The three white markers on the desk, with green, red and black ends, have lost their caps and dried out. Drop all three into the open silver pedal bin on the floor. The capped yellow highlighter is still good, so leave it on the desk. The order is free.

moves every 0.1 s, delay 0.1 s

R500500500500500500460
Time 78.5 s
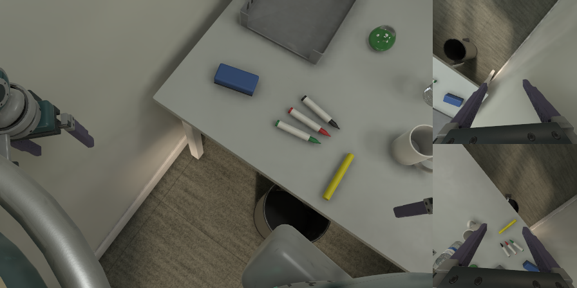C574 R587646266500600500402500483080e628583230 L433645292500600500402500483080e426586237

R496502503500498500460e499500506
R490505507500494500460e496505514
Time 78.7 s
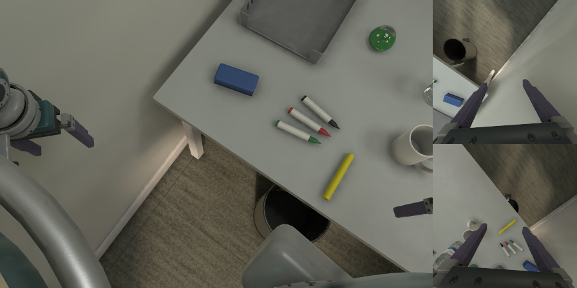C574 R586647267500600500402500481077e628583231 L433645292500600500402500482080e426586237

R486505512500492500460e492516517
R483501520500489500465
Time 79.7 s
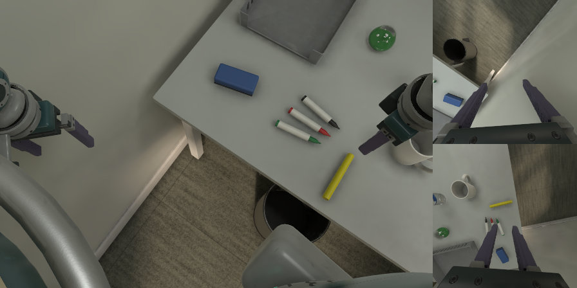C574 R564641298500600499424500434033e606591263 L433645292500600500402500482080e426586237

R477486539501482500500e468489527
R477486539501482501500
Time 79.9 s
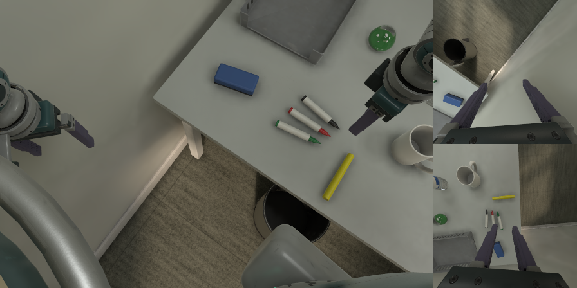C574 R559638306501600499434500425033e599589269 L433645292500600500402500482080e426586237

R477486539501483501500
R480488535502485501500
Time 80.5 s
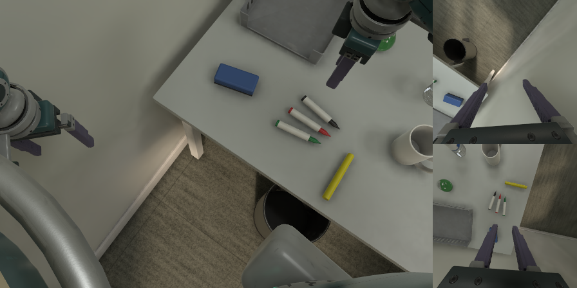C574 R550632321501600499454500411033e582582278 L433645292500600500402500482080e426586237

R500500500
hold
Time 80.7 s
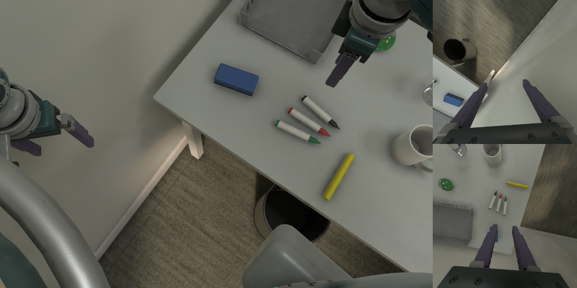C574 R550632321500600500454500411033e583582278 L433645292500600500402500482080e426586237

hold
hold
R500502500 L500502500
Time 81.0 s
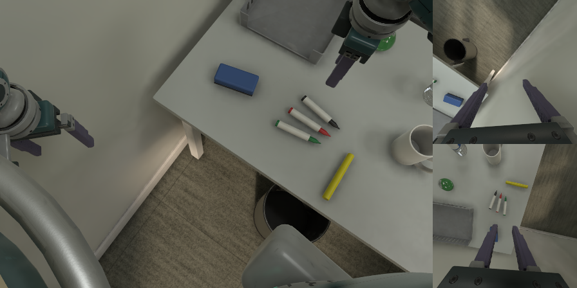C574 R550632321500600500454500411033e583582278 L433645292500600500402500482080e426586237

R500506500e500506500 L500506500e500506500
R500511500e500511500 L500511500e500512500
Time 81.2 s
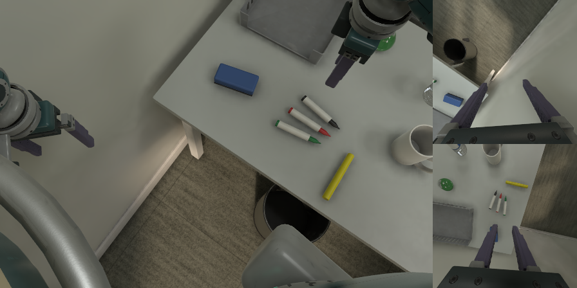C574 R550633321500600500454500411033e583583278 L433646292500600500402500482080e426587237

R500515500e500515500 L500515500e500516500
R500518500e500518500 L500518500e500518500
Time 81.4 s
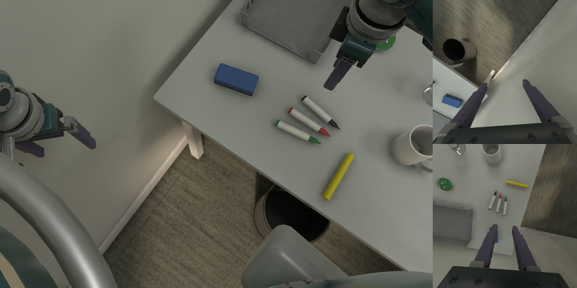C574 R550636321500600500454500411033e583585278 L433648292500600500402500482080e426588237

R500522500e500521500 L500522500e500521500
R500526500e500523500 L500526500e500523500
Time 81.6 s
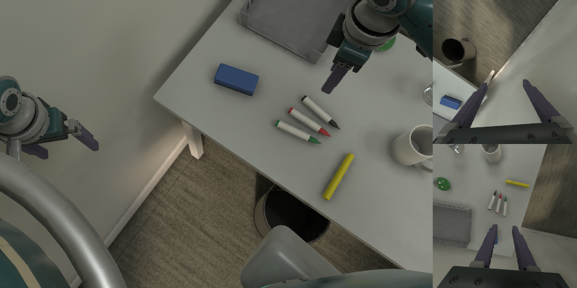C574 R550641321500600500454500411033e583591278 L433654292500600500402500482080e426594237

R500526500e500524500 L500526500e500524500
R500524500e500524500 L500524500e500524500
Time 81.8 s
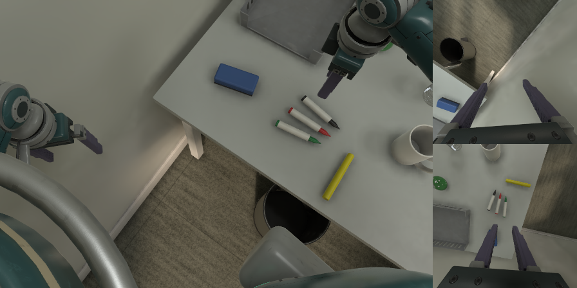C574 R550645321500600500454500411033e583593278 L433658292500600500402500482080e426597237

R500523500e500524500 L500524500e500524500
R500524500e500524500 L500524500e500524500
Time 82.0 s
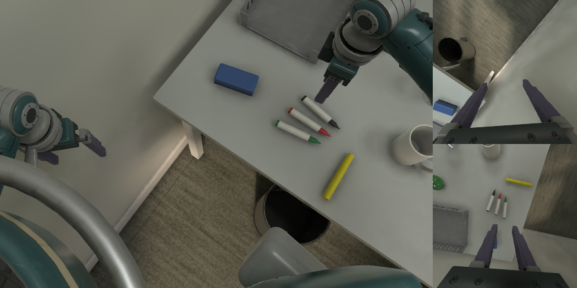C574 R550652321500600500454500411033e583601278 L433665292500600500402500483080e427604237

R500523500e500523500 L500523500e500523500
R500523500e500523500 L500523500e500523500
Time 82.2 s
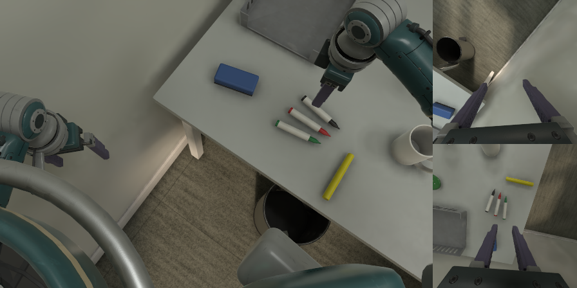C574 R550657321500600500454500411033e583606278 L433670292500600500402500482080e427609237

R500523500e500523500 L500523500e500523500
R500523500e500523500 L500523500e500523500
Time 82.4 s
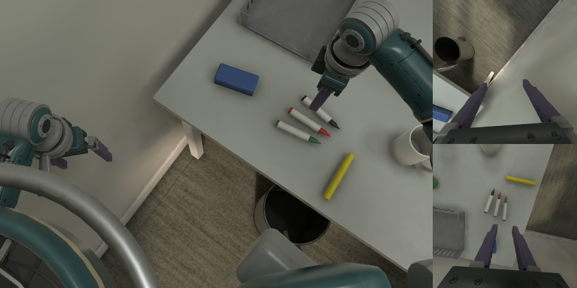C574 R550662321500600500454500411033e583611278 L433675292500600500402500482080e427614237

R500523500e500523500 L500523500e500523500
R500522500e500522500 L500522500e500522500
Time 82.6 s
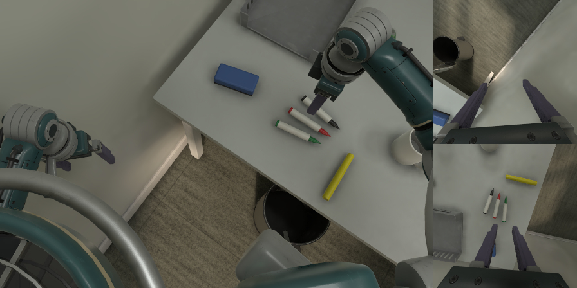C574 R550667321500600500454500411033e583616278 L433679292500600500402500482080e427619237

R500521500e500521500 L500521500e500521500
R500521500e500521500 L500521500e500521500
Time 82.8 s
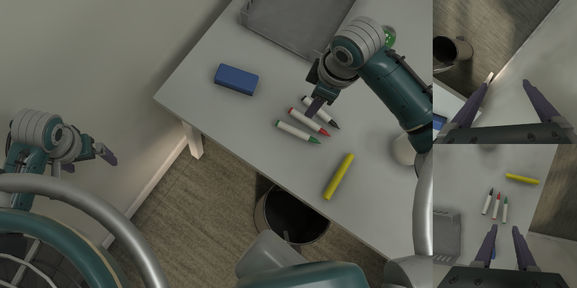C574 R550670321500600500454500411033e583618278 L433683292500600500402500482080e427621237

R500521500e500521500 L500521500e500521500
R500521500e500521500 L500520500e500521500
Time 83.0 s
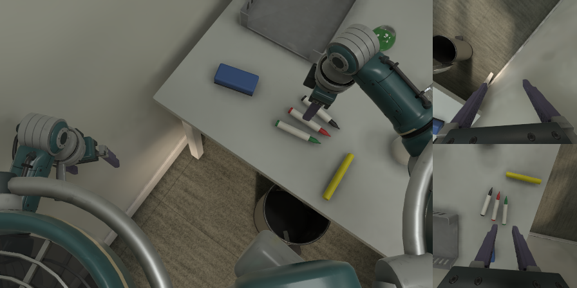C574 R550676321500600500454500411033e583625278 L433689292500600500402500482080e427628237

R500521500e500521500 L500521500e500521500
R500520500e500521500 L500521500e500521500
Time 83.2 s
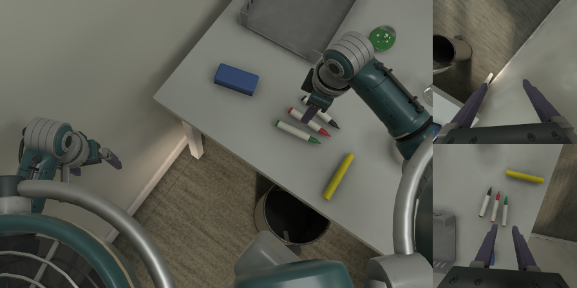C574 R550679321500600500454500411033e583627278 L433692292500600500402500482080e427630237

R500521500e500521500 L500521500e500521500
R500521500e500521500 L500521500e500521500
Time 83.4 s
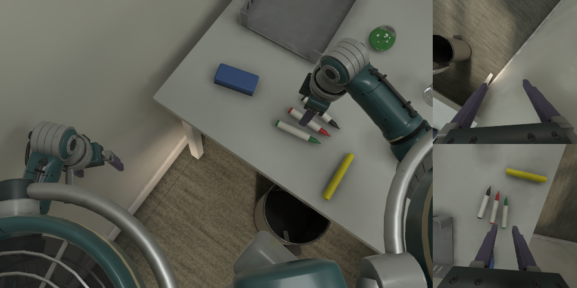C574 R550684321500600500454500411033e583633278 L433697292500600500402500482080e427637237

R500521500e500521500 L500521500e500521500
R500521500e500521500 L500521500e500521500
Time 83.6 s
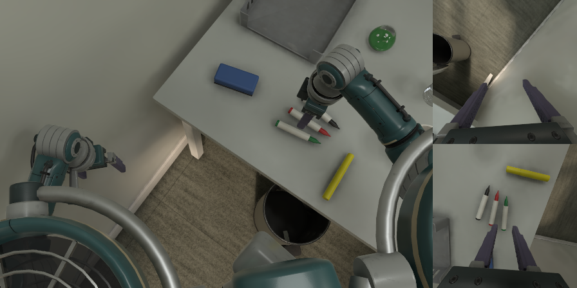C574 R550689321500600500454500411033e583638278 L433702292500600500402500482080e427641237

R500521500e500521500 L500521500e500521500
R500521500e500521500 L500521500e500521500
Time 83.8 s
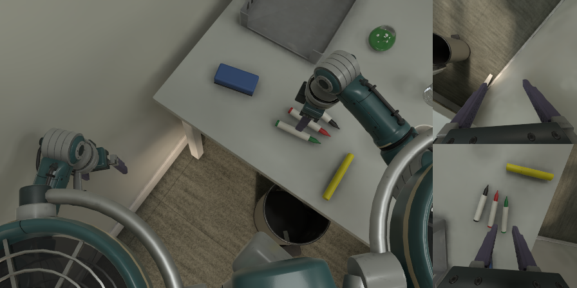C574 R550693321500600500454500411033e583642278 L433706292500600500402500482080e427646237

R500520500e500520500 L500520500e500520500
R500520500e500520500 L500519500e500520500
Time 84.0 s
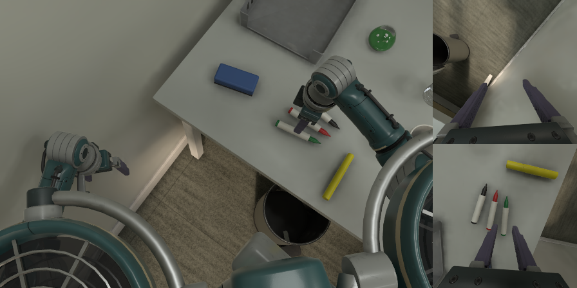C574 R550698321500600500454500411033e583647278 L433710292500600500402500482080e427650237

R500520500e500520500 L500519500e500520500
R500519500e500520500 L500519500e500519500
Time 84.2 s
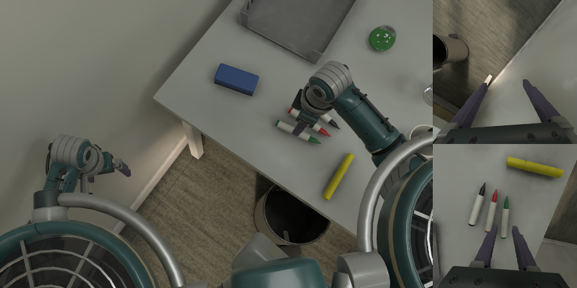C574 R550701321500600500454500411033e583649278 L433713292500600500402500482080e427652237

R500516500e500518500 L500517500e499518500
R500512500e500516501 L500513500e499516500
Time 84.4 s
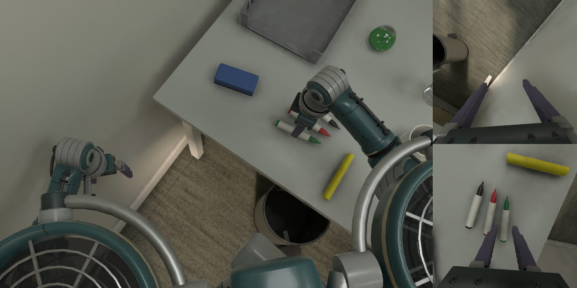C574 R550705321500600500454500411033e583653278 L433717292500600500402500483080e427656237

R500508500e500511501 L500508500e499512500
R500504500 L500504500
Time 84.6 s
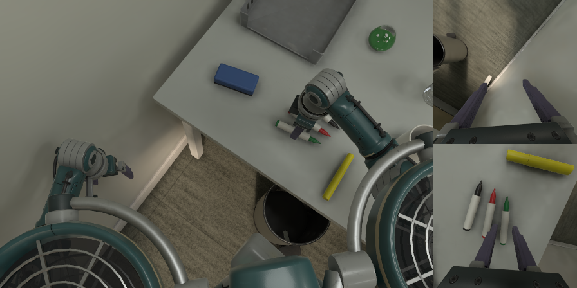C574 R550707321500600500454500411033e583657278 L433720292500600500402500482080e426661237

hold
hold
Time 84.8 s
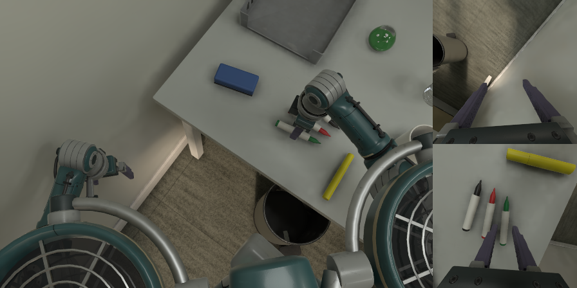C574 R550707321500600500454500411033e583657278 L433720292500600500402500482080e426661237

hold
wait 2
R499502500
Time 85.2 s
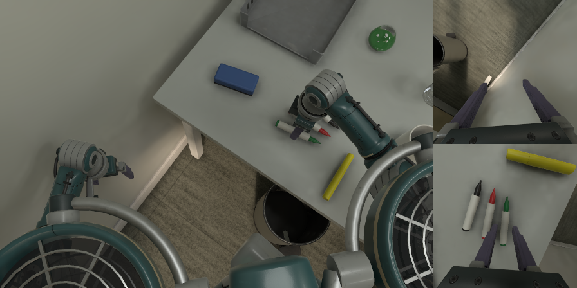C574 R550707321500600500454500411033e583658278 L433720292500600500402500482080e426661237

R499505499
R499506499
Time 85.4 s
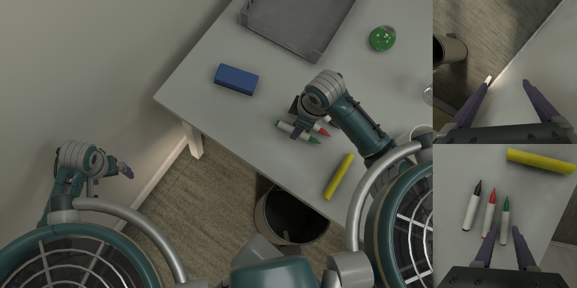C574 R550708321500600500454500411033e583658278 L433720292500600500402500482080e426661237

R500506499
R500506499
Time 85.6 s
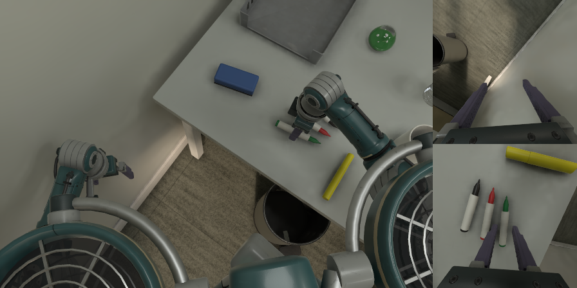C574 R550709321500600500454500411033e583659277 L433720292500600500402500482080e426661237

R500506499
R500506499
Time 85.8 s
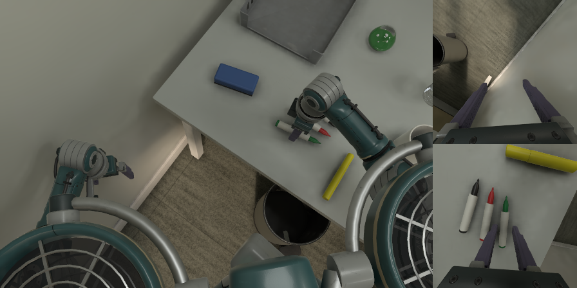C574 R550710321500600500454500411033e583659277 L433720292500600500402500482080e426661237

R500506500
R500506500
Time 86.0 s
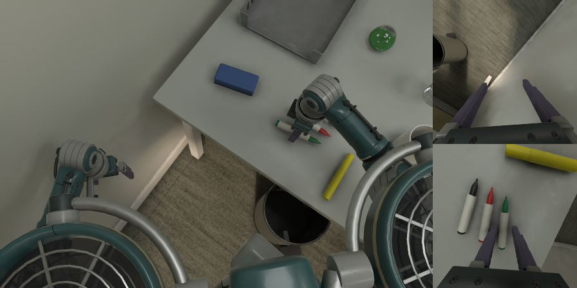C574 R550711321500600500454500411033e583660277 L433720292500600500402500482080e426661237

R499506500
R499507500
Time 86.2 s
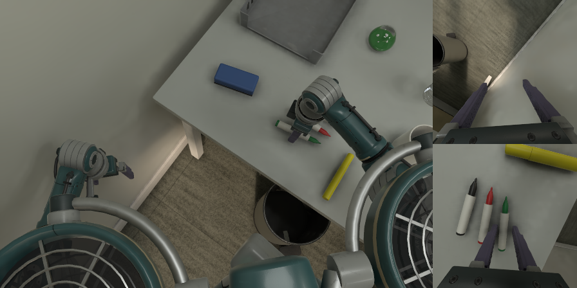C574 R550713321500600500454500411033e583660277 L433720292500600500402500482080e426661237

R500507500
R500500500
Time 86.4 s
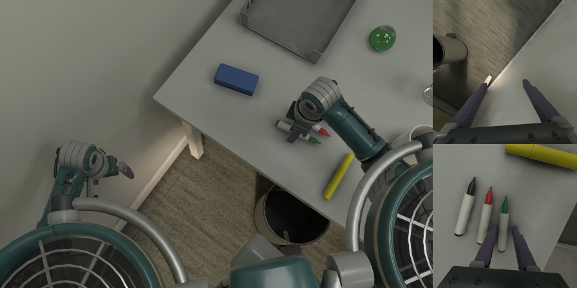C574 R550713321500600500454500411033e583660277 L433720292500600500402500482080e426661237

hold
hold
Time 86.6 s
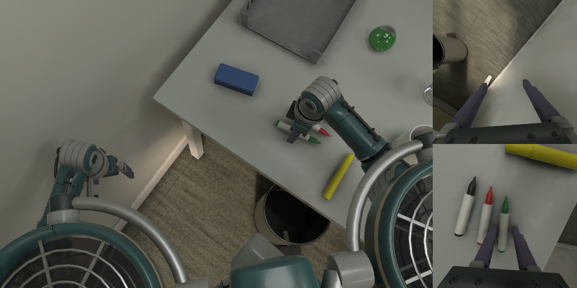C574 R550713321500600500454500411033e583660277 L433720292500600500402500482080e426661237

hold
hold
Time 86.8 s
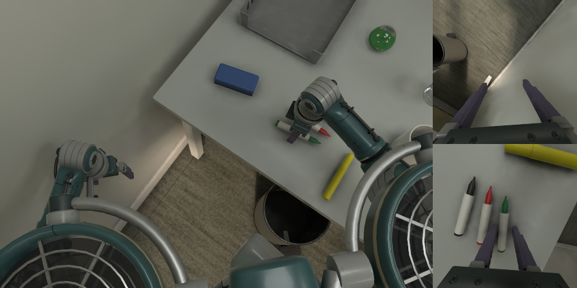C574 R550713321500600500454500411033e583661277 L433720292500600500402500482080e426661237

hold
R500500500500500500475
hold
R500499500
hold
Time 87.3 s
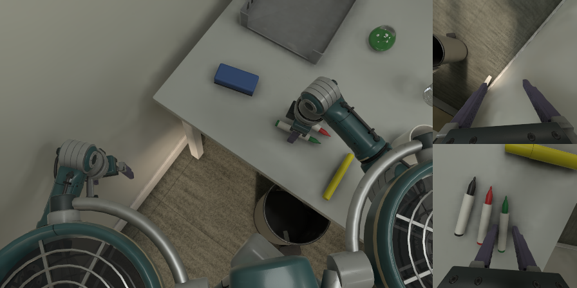C574 R550713321500600500454500411033e583660277 L433720292500600500402500482080e426661237

hold
hold
